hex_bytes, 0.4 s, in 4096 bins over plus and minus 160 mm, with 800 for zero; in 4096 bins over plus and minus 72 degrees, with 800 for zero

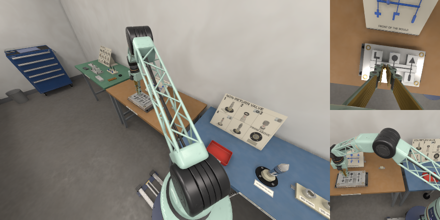R -287 699 1030, 1 100 0, 74 -1 -67, 11. Camera 819, 0 69 73, 100 0 0

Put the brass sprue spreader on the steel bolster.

7F67FA857800800800FF8
